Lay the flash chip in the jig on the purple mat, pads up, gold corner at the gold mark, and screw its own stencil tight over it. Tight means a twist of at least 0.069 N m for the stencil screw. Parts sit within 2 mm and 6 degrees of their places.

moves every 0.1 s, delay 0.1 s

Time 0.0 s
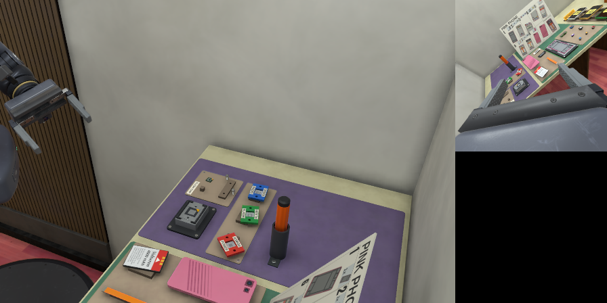C535 R418616437569534436428522434110e344519465

hold
B501496500
B505486500
B509473500
B513461500
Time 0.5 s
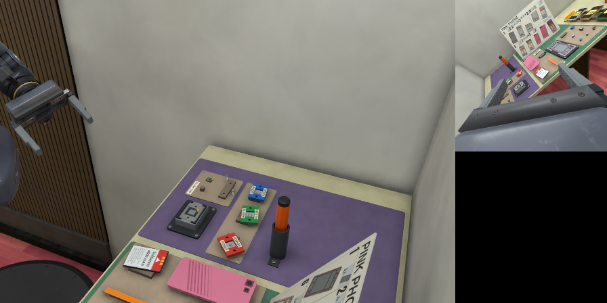C535 R420615435569534436428522434110e346519463

B516451500
B519445500
B519443500
B518445501
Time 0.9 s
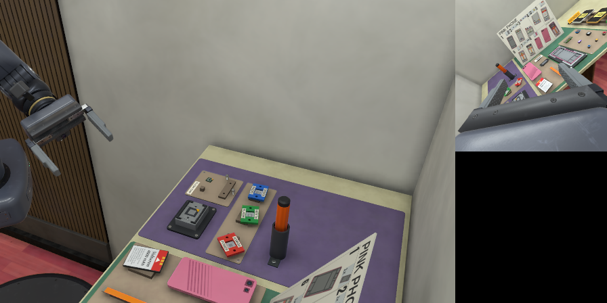C535 R436616417569534436428522434110e360519447

B517449501
B515457500
B511469500
B506482500
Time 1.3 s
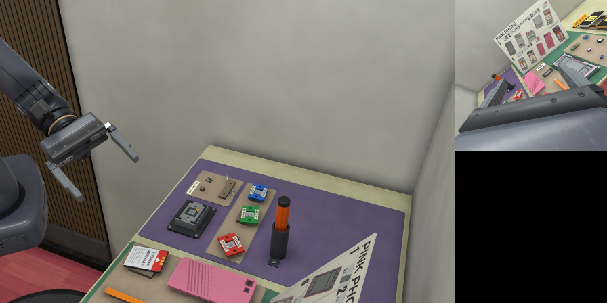C535 R451616400569534436428522434110e375519429

hold
hold
hold
hold
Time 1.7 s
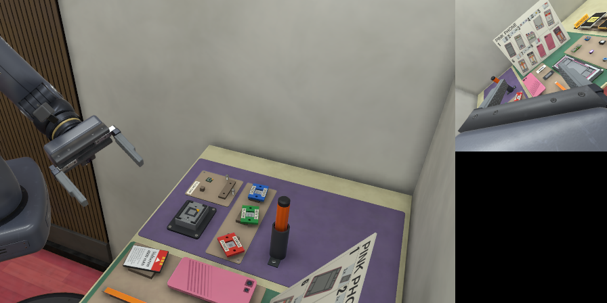C535 R452616399569534436428522434110e378519426

hold
R502502504500499501460
R505505510500497503460
R511510520499495505460
